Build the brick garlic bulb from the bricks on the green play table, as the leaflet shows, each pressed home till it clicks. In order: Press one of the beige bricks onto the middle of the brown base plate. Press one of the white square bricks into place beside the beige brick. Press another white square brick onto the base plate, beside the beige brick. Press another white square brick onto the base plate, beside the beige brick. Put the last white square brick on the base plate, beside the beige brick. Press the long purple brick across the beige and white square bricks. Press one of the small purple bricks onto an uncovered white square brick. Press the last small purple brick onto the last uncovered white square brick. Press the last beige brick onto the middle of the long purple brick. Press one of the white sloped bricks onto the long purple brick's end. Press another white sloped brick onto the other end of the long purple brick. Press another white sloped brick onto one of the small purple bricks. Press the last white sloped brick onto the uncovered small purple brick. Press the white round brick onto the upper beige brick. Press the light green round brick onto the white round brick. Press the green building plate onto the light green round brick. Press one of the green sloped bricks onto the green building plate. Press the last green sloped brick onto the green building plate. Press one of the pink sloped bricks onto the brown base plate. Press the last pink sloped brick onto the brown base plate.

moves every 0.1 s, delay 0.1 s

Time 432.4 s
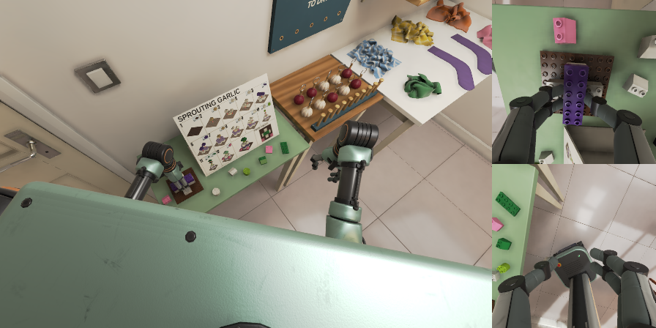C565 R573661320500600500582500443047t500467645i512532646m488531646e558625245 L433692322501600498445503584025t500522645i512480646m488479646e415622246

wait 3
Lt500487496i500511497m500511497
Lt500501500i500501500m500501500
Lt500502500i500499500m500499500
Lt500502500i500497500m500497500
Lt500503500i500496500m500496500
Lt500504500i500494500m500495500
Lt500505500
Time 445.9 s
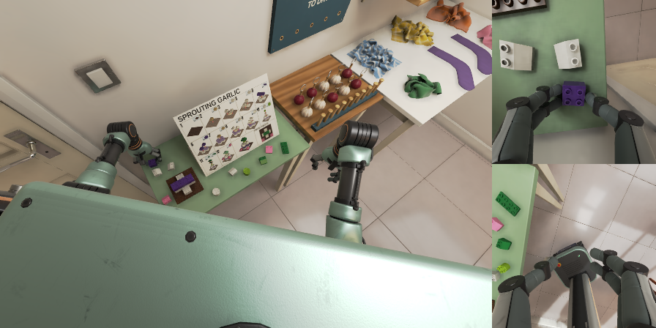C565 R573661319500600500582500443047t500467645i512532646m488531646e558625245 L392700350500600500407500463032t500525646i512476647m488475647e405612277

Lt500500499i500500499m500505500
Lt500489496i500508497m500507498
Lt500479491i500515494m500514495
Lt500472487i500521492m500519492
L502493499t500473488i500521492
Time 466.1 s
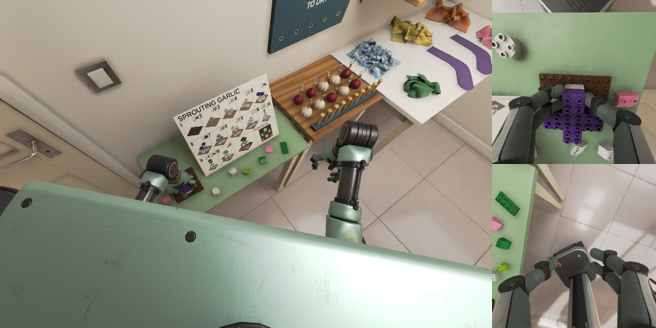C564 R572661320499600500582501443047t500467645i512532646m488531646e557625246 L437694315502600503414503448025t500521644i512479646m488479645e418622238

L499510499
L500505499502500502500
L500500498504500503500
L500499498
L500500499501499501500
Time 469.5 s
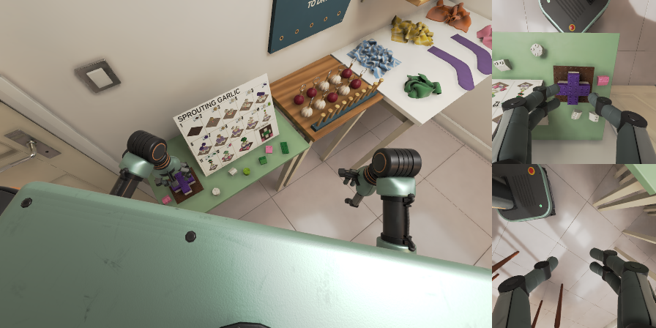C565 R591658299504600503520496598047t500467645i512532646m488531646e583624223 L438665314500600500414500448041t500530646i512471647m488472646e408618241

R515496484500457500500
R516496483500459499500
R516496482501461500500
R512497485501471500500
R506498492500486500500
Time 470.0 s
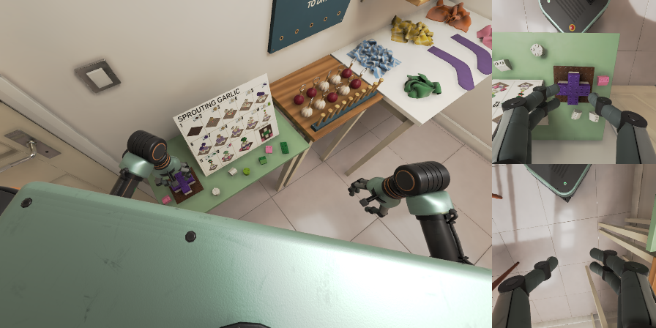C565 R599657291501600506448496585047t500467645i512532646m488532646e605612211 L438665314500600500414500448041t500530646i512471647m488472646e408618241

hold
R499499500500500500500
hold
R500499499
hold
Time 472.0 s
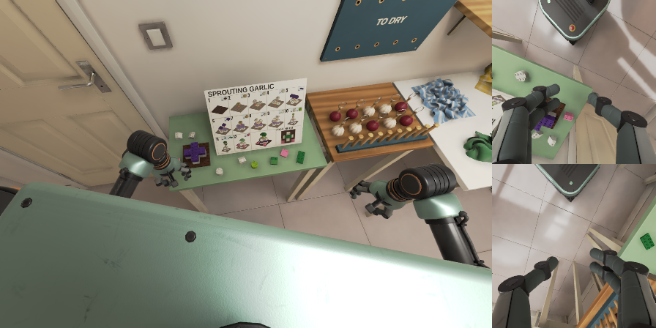C565 R599656290501600506442495582047t500467645i512532646m488532646e607607206 L438665314500600500414500448041t500530646i512471647m488472646e406618245

B500441582
B500440584
B500439585
B500440585
B500438587
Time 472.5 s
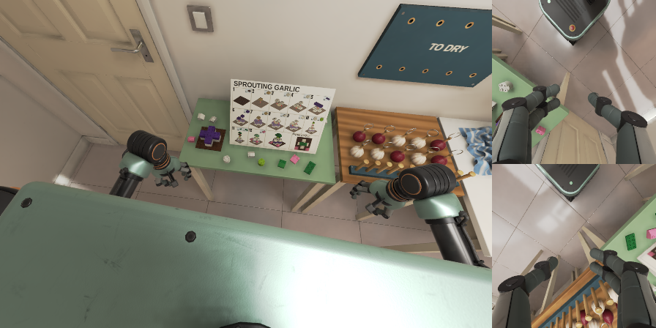C565 R599656290500600506442495582047t500467645i512532646m488532646e606607206 L438665314500600500414500448041t500530646i512471647m488472646e405618246

B500439586
B500439585
B500441584
B499442581
B499444578
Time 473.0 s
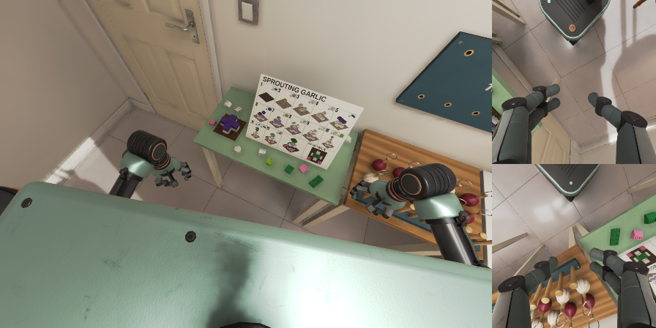C565 R599656290500600506442495582047t500467645i512532646m488532646e606607207 L438665314500600500414500448041t500530646i512471647m488472646e405618246

B499447575
B500450572
B499453566
B499456562
B499460556
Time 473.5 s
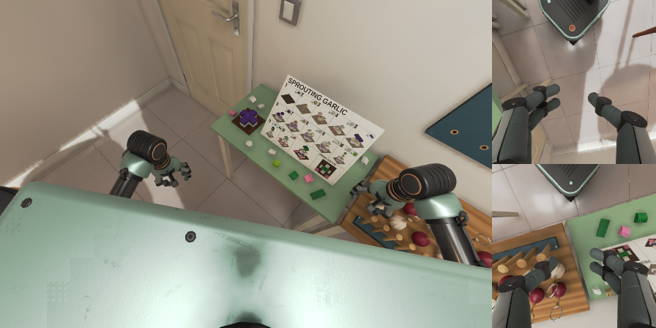C565 R599656290500600506442495582047t500467645i512532646m488532646e607607207 L438665314500600500414500448041t500530646i512471647m488472646e406618244

B499464550
B498468544
B498472540
B499477533
B499481526
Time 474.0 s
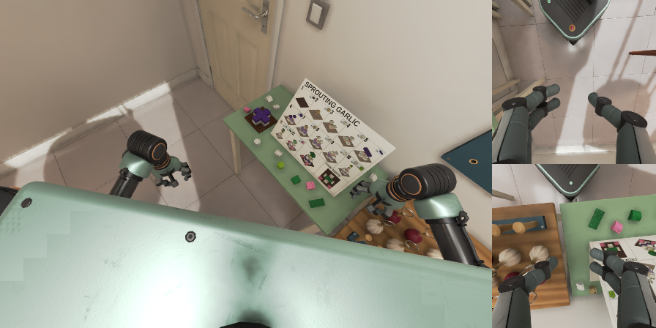C565 R599656290500600506442495582047t500467645i512532646m488532646e608607208 L438665314500600500414500448041t500530646i512471647m488472646e406618243

B499486519
B500491513
hold
hold
hold
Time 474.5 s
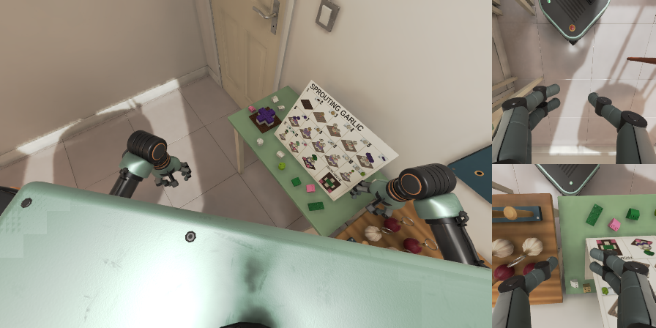C565 R599657290500600506442495582047t500467645i512532646m488532646e609607209 L438665314500600500414500448041t500530646i512471647m488472646e407618241

hold
hold
hold
R500501499 L500501499
R499507499e500508500 L499507499e500508500
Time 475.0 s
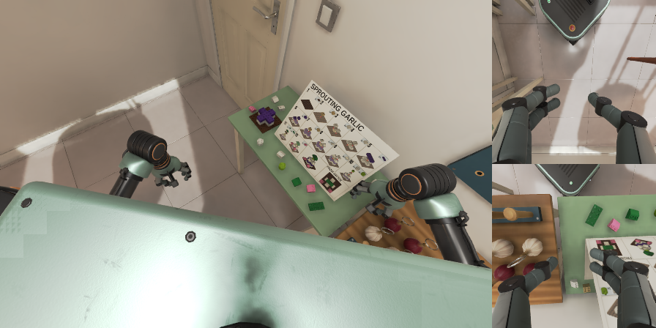C565 R599656290500600506442495582047t500467645i512532646m488532646e610607209 L438665314500600500414500448041t500530646i512471647m488472646e407618242

R499515499e501517500 L499516499e500517500
R499522499e499523500 L500523499e501523500
R500524500e497524500 L500524500e502522499
R500525500e497523500 L500524499e502522499
R500519499e501520500 L500519499e499521500
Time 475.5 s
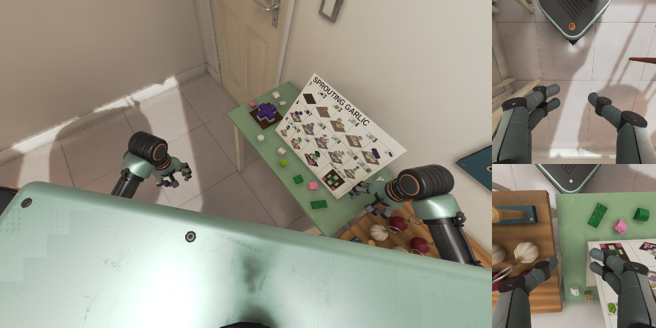C565 R599658290500600506442495582047t500467645i512532646m488532646e609607208 L438667314500600500414500448041t500530646i512471647m488472646e408617241

R499511499e505514501 L500511499e497517502
R499503499
hold
hold
hold
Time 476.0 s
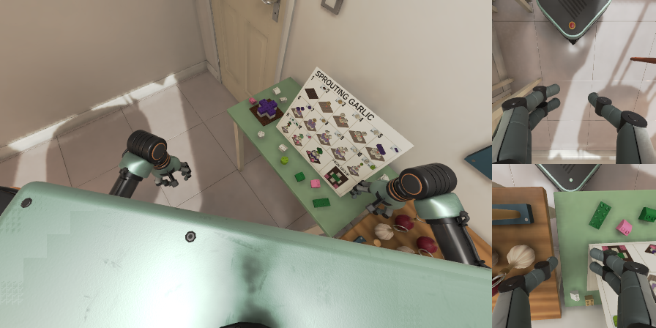C565 R599656290501600506442495581047t500467645i512532646m488532646e610607209 L438665314500600500414500448041t500530646i512471647m488472646e408618241

hold
R511498503501499500500t500502500i500499500m500499500
R524497506501498501500t500511498i500492499m500492499
R536497509502497502500t500504499i500497500m500497500
R544498511503497502500t500513497i500489498m500489498
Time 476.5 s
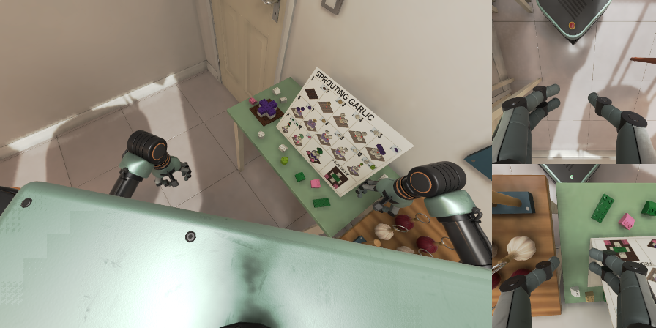C565 R606656292499600507441494580039t500472645i512528646m488528646e616603209 L438665314500600500414500448041t500530646i512471647m488472646e408618241

R547502512504497502500t500496501i500502501m500502501
R548507514504497502500
R544513520503498502500i500505501m500505501
R539517526503498501500
R532520534503498501500
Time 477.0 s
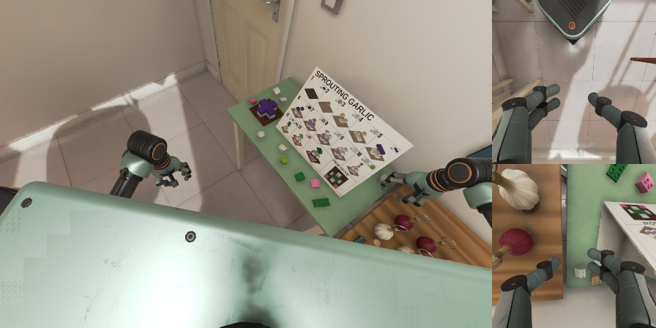C565 R631660301495599512437487577041t500471645i512528647m488528647e626591214 L438665314500600500414500448041t500530646i512471647m488472646e408618242

R525520540502499501500
R517519544502499500500
R513518546503498500500
R509516544503498499500
R505515542503498498500
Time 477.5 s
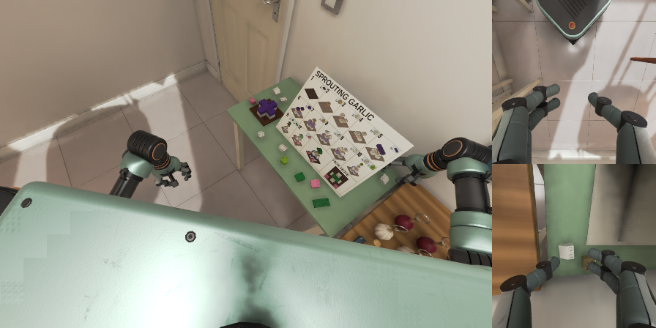C565 R643670323491598517435482574042t500470645i512529647m488529647e614606239 L438665314500600500414500448041t500530646i512471647m488472646e408618241

R502512534
R500509526502499498500
R499505514
R499501504
hold
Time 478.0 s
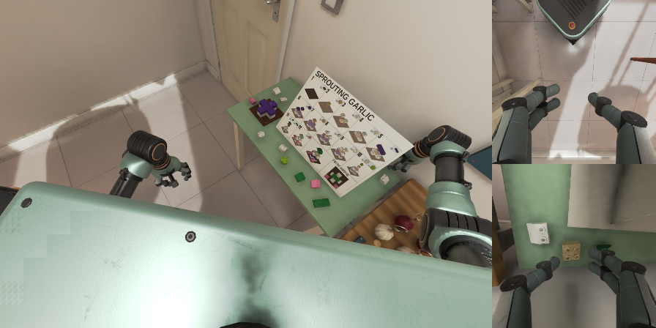C565 R644676337493598519434481572042t500470645i512529647m488529647e607604258 L438665314500600500414500448041t500530646i512471647m488472646e408618241

R499499499500500499500
hold
hold
hold
hold
R499498499
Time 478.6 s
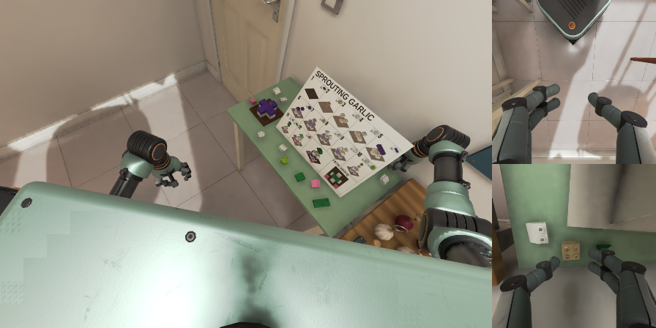C565 R644676337494598519433481572042t500470645i512529647m488529647e607604259 L438665314500600500414500448041t500530646i512471647m488472646e407618241

hold
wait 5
R499507499500502500500
R499516499500504501500
R499518499
R500513499
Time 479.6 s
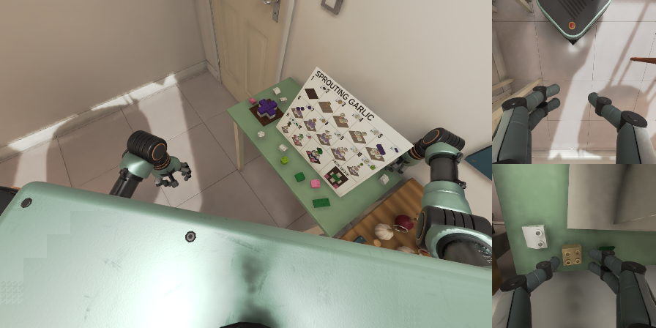C565 R644680337493598519436481575042t500470645i512529647m488529647e606604260 L438665314500600500414500448041t500530646i512471647m488472646e408618241

R499509499
R499505499
hold
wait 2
R499502499
R499503499
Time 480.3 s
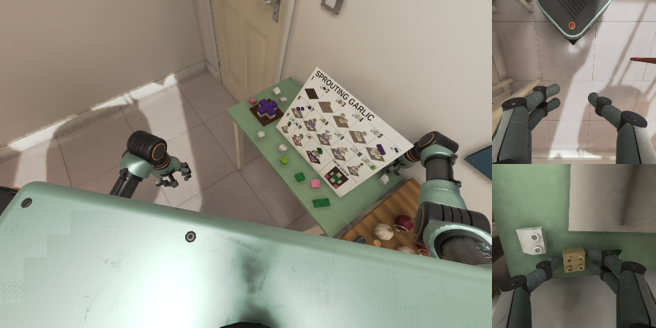C565 R644684337494598519436481575041t500470645i512529647m488529647e605604262 L438665314500600500414500448041t500530646i512471647m488472646e408618241

hold
hold
hold
Rt500504501i500495500m500495500
hold
Ri500495500m500495500
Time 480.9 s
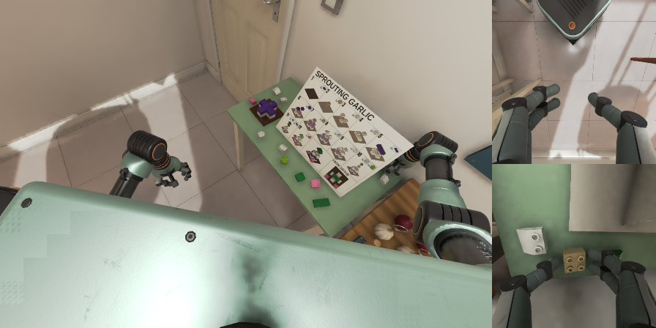C565 R644684337494598519436482575038t500472645i512527647m488527647e606604263 L438665314500600500414500448041t500530646i512471647m488472646e408618241

Rt500505500i500495500m500495500
Rt500505500i500495500m500495500
Rt500505500i500495500m500495500
Rt500501500i500499500m500499500
Rt500511497i500493498m500493498
Rt500521492i500485495m500485495
Rt500527488i500480492m500480492
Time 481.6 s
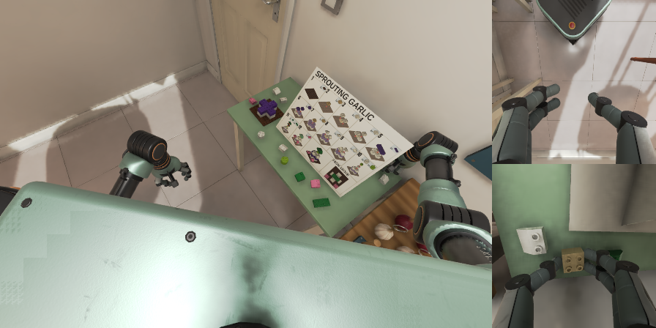C565 R644684338494598519436482575029t500475646i512522647m488522647e605604263 L438665314500600500414500448041t500530646i512471647m488472646e408618241

R499499499
R499493499t500526489i500479492m500479492
R499485498
R499478496 L499499499
R498475489500498500500
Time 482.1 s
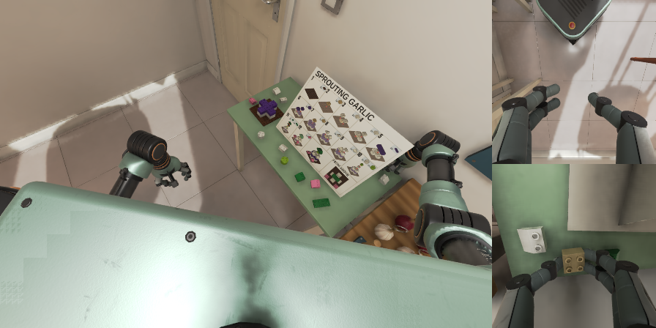C565 R643682337494598519436481575026t500478645i512521646m488521646e606604260 L438665314500600500414500448041t500530646i512471647m488472646e407618241

R497474479499495499500
R494474466498492499500
R491476455498489499500
R487479448498485498500
R482481446498483498500
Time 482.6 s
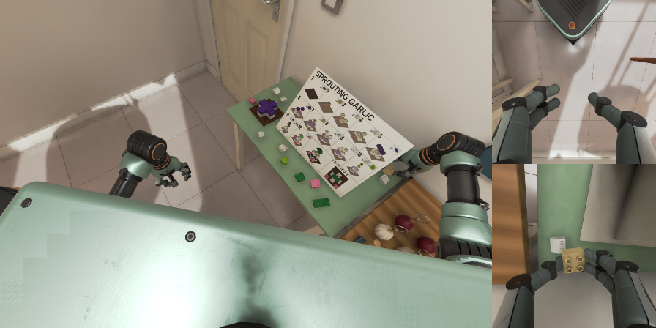C565 R641669323494598517428484567026t500478645i512521646m488521646e613607241 L438665314500600500414500448041t500530646i512471647m488472646e407618241

R473483450498480498500
R464484456497477498500
R455485464497475497500
R448486473497474497500
R446488482497474498500
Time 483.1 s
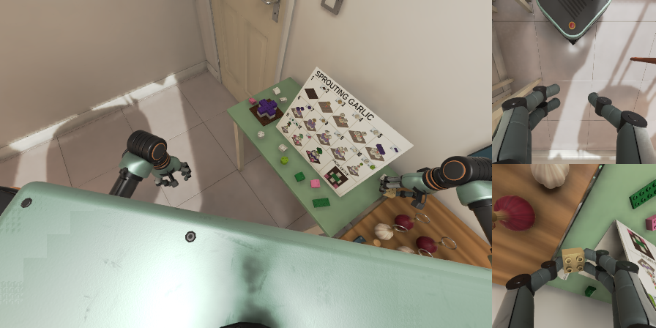C565 R625660300495599510407491536026t500478645i512521646m488521646e623595214 L438665314500600500414500448041t500530646i512471647m488472646e407618242

R450491488498477499500
R457492491499480499500
R465494493499484499500
R477496495499489499500
R489497498499495500500
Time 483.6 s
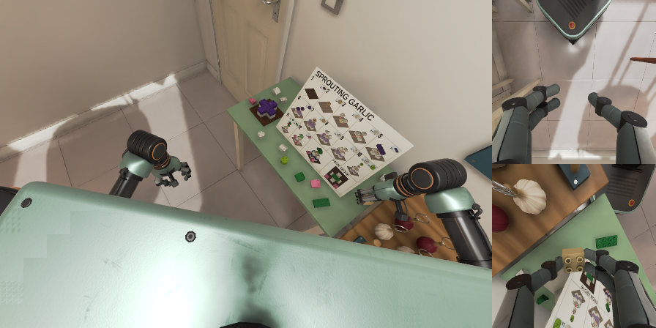C565 R601655293495600505400496497025t500478645i512521646m488521646e613605211 L438665314500600500414500448041t500530646i512471647m488472646e408618242

hold
hold
hold
hold
hold
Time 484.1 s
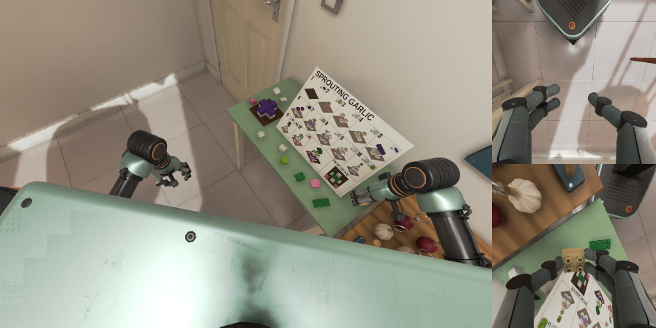C565 R598655292495600504400495493025t500478645i512521646m488521646e610608212 L438665314500600500414500448041t500530646i512471647m488472646e408618241

R500500499
R500501499
hold
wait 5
B502501501
B508505505
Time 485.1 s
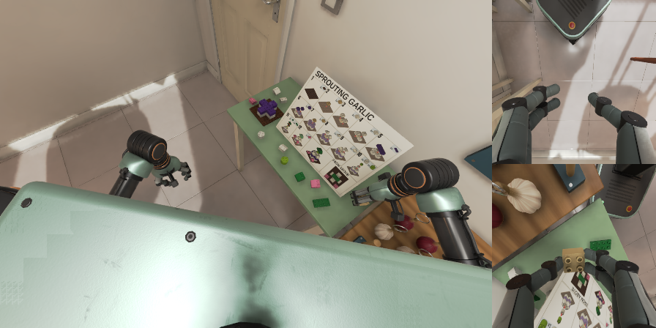C565 R598655292495600504400495493025t500478645i512521646m488521646e610608212 L438665314500600500414500448041t500530646i512471647m488472646e408618241

B517510510
B526516516
B534521520
B542526525
R498499502 B547529528
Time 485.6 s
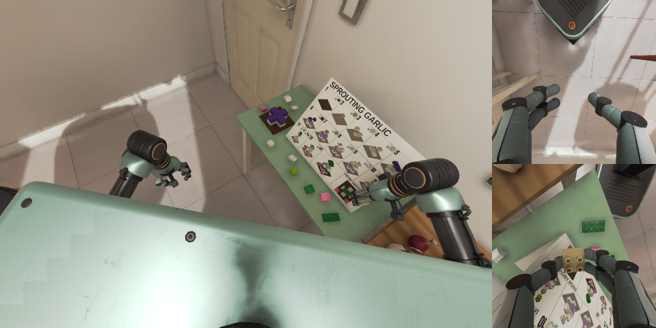C564 R598655293495600505400495493025t500478645i512521646m488521646e611608209 L438665314500600500414500448041t500530646i512471647m488472646e408618241

B552533532
B554535534
B557536535
B558537536
B557536536
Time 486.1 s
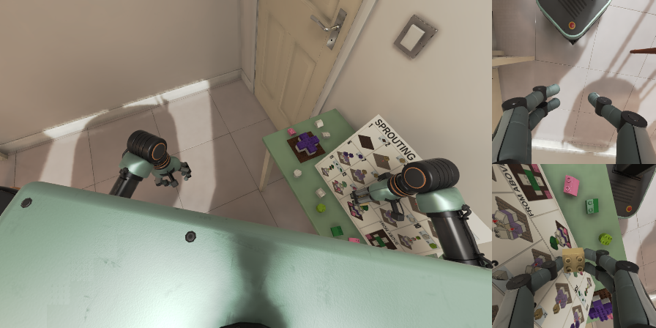C565 R598655292495600504400495493025t500478645i512521646m488521646e611608207 L438665314500600500414500448041t500530646i512471647m488472646e409618239

B555535534
B552532532
B547529529
B542526526
B535522521
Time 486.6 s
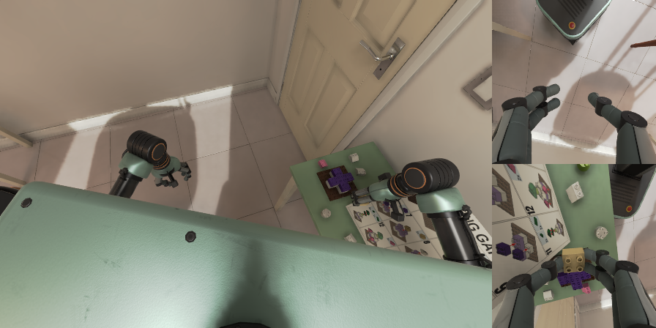C565 R598655292495600504400496493025t500478645i512521646m488521646e611608207 L438665313500600500414500448041t500530646i512471647m488472646e409618239

B528517517
B519512512
B510506506
hold
hold
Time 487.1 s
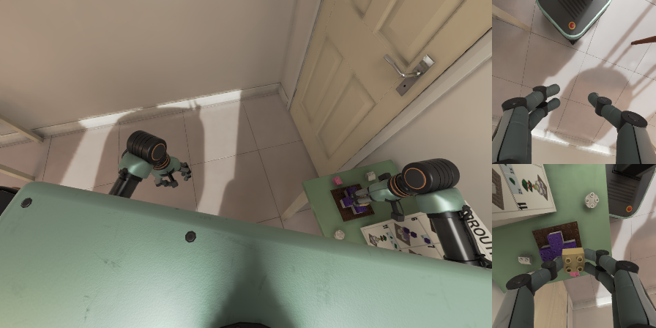C565 R598655291495600504400496493025t500478645i512521646m488521646e611608210 L438665313500600500414500448041t500530646i512471647m488472646e408618240

hold
hold
hold
hold
hold
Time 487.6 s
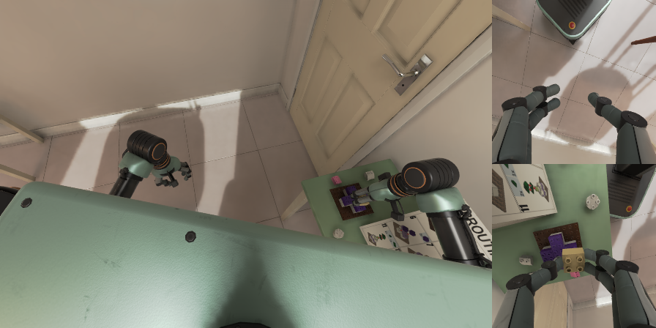C565 R598655292495600504400495493025t500478645i512521646m488521646e610608211 L438665314500600500414500448041t500530646i512471647m488472646e408618241

hold
R505507503501498501500
R511515509501495501500
R515521514502492502500
R515522515502491502500
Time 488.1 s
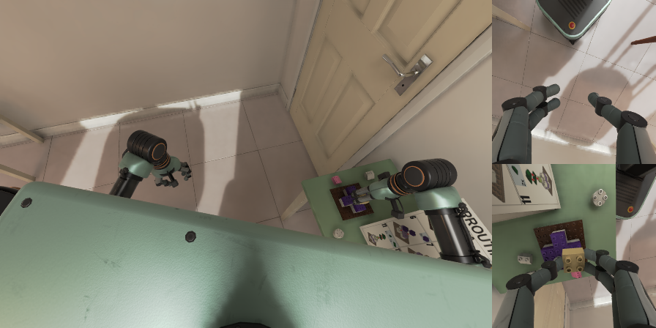C565 R601660295493600505401494488025t500478645i512521646m488521646e610609213 L438665314500600500414500448041t500530646i512471647m488472646e408618242

R512521511502492502500
R509519507501495501500
R504511503501498500500
hold
hold
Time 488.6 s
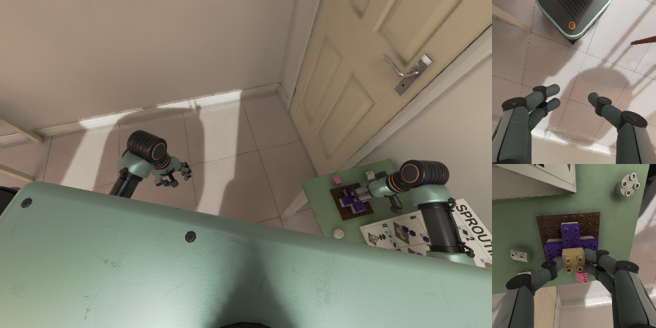C565 R606669300490599506403492478025t500478645i512521646m488521646e606612217 L438665314500600500414500448041t500530646i512471647m488472646e407618241

Rt500524490i500479492m500479492
R500499499
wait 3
R500503499
R501506498501499500500
R501506499
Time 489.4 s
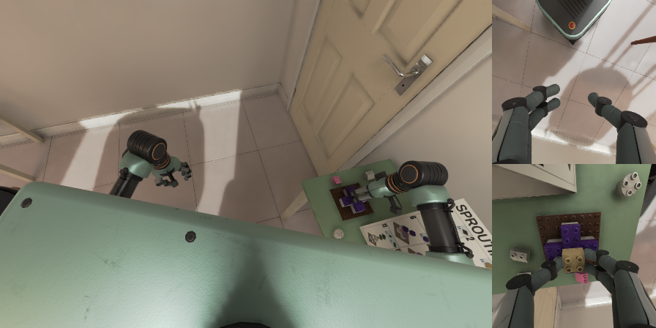C565 R606670300490599506403492478025t500478645i512520646m488520646e606612217 L438665314500600500414500448041t500530646i512471647m488472646e408618241

R500504499
R499503499
R500502499
R500501499
hold
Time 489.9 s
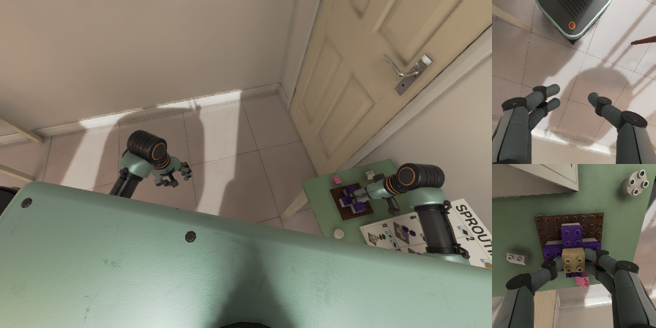C565 R607672300490599507403492477025t500478645i512520646m488520646e605613216 L438665314500600500414500448041t500530646i512471647m488472646e408618241

hold
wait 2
R500504499
R499509499
R499512499
R500515499t500525489i500480492m500480492
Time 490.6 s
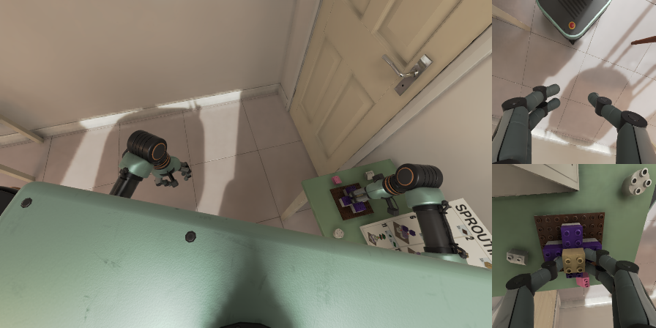C564 R607673300491599508403493477025t500478644i512521646m488521646e605614217 L438665314500600500414500448041t500530646i512471647m488472646e408618242

R500515499
hold
hold
hold
R499507498
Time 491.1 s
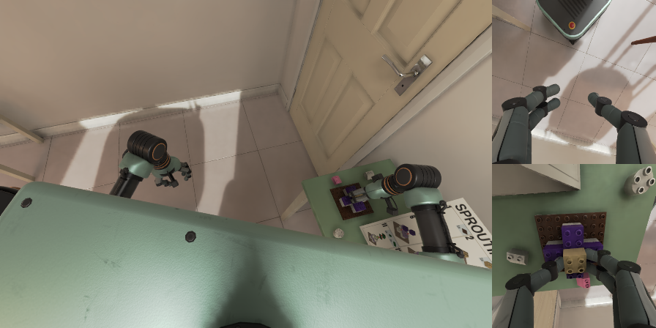C564 R607674301492599508403494477025t500480643i512522645m488522646e604614218 L438665314500600500414500448041t500530646i512471647m488472646e409618242

R499502498
R499501498
R499501498
hold
hold
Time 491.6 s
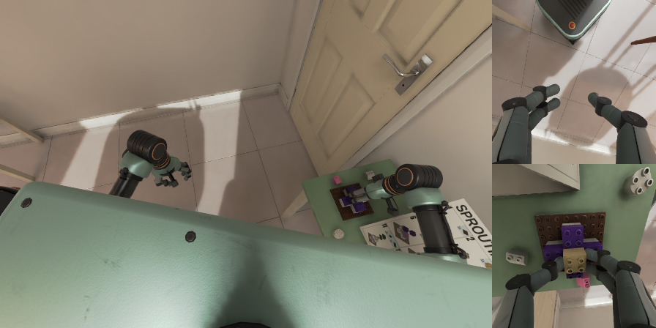C565 R607673300491599507403493477025t500480643i512522646m488522646e604613216 L438665314500600500414500448041t500530646i512471647m488472646e408618241

R499505498
R499509499
R499514498
R499518498
hold
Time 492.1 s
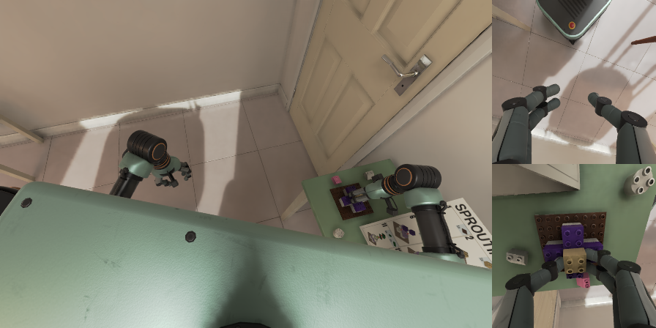C564 R607674301492599508403494477025t500480643i512522645m488522646e605614218 L438665315500600500414500448041t500530646i512471647m488472646e409618243

R500518498
hold
R500517498
R500509498
R500502498
R499501498
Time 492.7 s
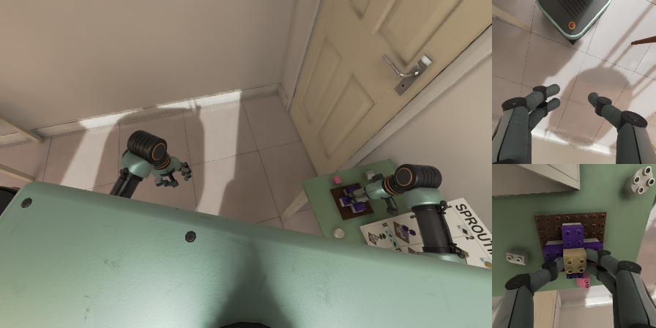C565 R607673300492599508403494477025t500480643i512522645m488522646e605614217 L438665314500600500414500448041t500530646i512471647m488472646e408618242

R499501498
hold
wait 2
Rt500518494i500483495m500483495
Rt500506499i500494499m500494499
Rt500499500i500501500m500501500
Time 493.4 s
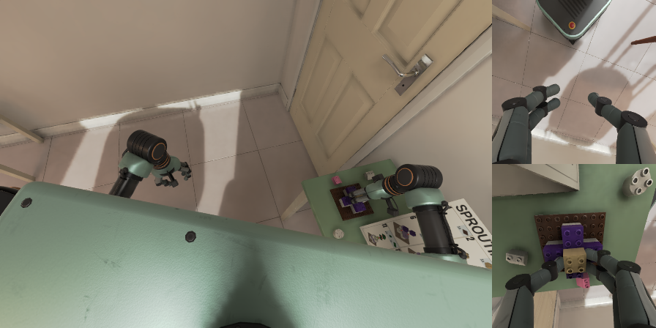C565 R607673300491599507403493477026t500479644i512522646m488522647e604613216 L438665314500600500414500448041t500530646i512471647m488472646e408618242

Rt500498500i500502500m500502500
Rt500497500i500503500m500503500
Rt500497500
Rt500497500m500502499
Ri500502500
Rt500497501i500503500
Rt500496501
R500500499
R500495499i500501500
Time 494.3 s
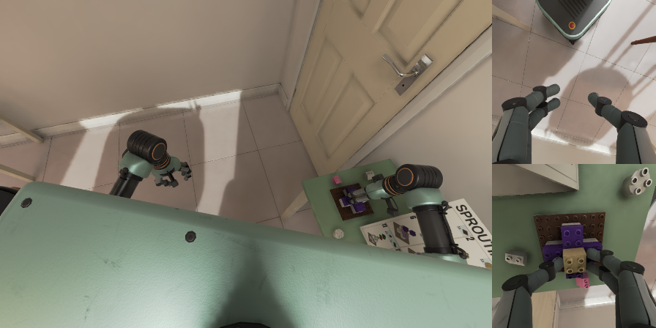C565 R607673300491599507403492477033t500477643i512527646m488526646e604613216 L438665314500600500414500448041t500530646i512471647m488472646e408618241

R500490499t500496501i500499500
R502485498t500499501i500499500m500501500
R505484498500500499500t500499501i500500501
R511488497499500497500t500499501i500501500
R517495496498500495500i500501500
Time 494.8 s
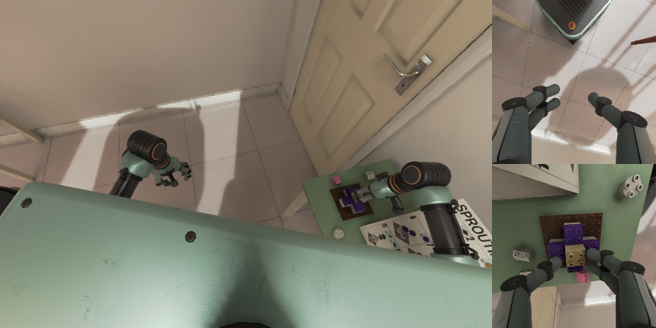C565 R608668299491599507403493477037t500473644i512527646m488527646e608611216 L438665314500600500414500448041t500530646i512471647m488472646e408618241

R515499496498500495500t500499501
R509502497498500495500
R504505499
R501508499t500499500
R500509499
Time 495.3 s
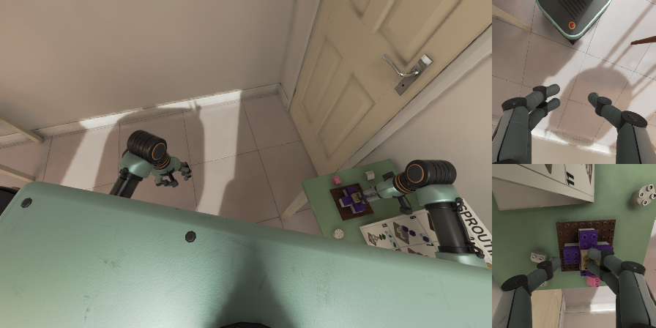C565 R614668298499600504403499477039t500471645i512528646m488527646e609610217 L438665314500600500414500448041t500530646i512471647m488472646e407618241

R499510499m500501501
R499509499
R501508499m500503503
R502508500499501499500m500505503
R502507500m500506504
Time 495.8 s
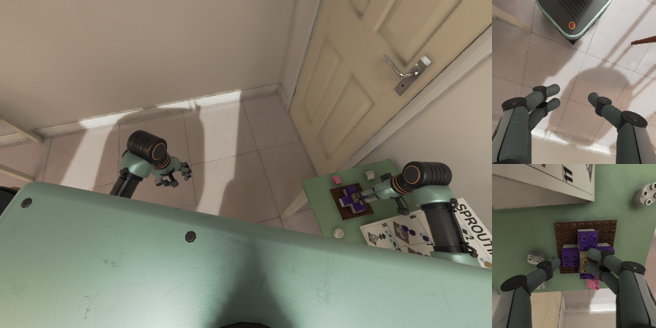C564 R614670299498600504403499477038t500471645i512528646m488524644e609611218 L438665314500600500414500448041t500530646i512471647m488472646e408618242

R501503499
R501499499m500507505
R501499499m500507504
R500500499m500507503
hold
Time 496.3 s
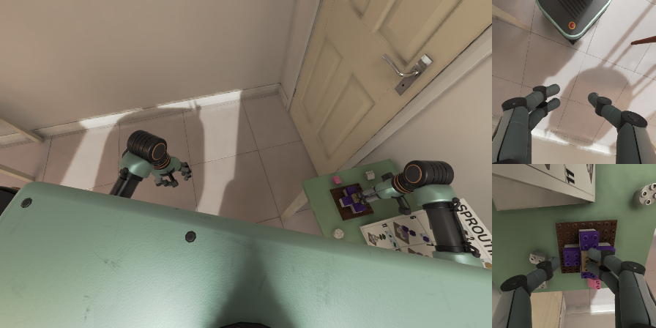C565 R614669298499600503403499478039t500471645i512528646m488527647e608611217 L438665314500600500414500448041t500530646i512471647m488472646e408618241

Rm500506502
hold
Rm500507501
R499500499t500498500i500502500m500509501
R502490501500501500500
R507481505500504499500m500508500
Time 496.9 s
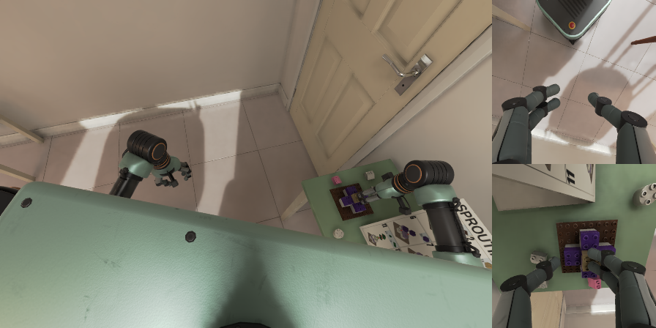C565 R614669298499600503402499478043t500470645i512528646m488531648e608611217 L438665314500600500414500448041t500530646i512471647m488472646e408618242

R521487513499515499500m500500499
R532501520499527499500m500496498
R536514522499534500500m500495499
R533521519499534500500m500496499
R526523514499527500500
